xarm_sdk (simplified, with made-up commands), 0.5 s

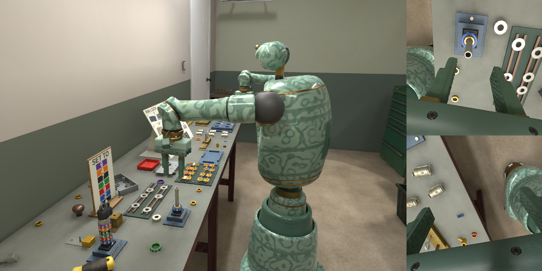R 398 -399 199, 1 0 -100, -100 -10 -1, 110. L 290 577 175, 1 0 -100, 99 14 1, 44. Base. Camera -173 1237 558, 45 -84 -30, -88 -47 0
right.set_servo_cartesian([397.9, -399.2, 198.5, -179.5, 0.1, -84.4])
right.set_gripper_position(850)
left.set_servo_cartesian([289.6, 576.7, 174.5, 179.6, 0.0, 97.9])
left.set_gripper_position(338)
base.move(0.0, 0.0, 0.0)

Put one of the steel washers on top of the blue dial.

right.set_servo_cartesian([398.9, -398.6, 198.0, -179.6, 0.1, -84.5])
left.set_servo_cartesian([381.8, 595.8, 127.9, 179.6, 0.2, 102.4])
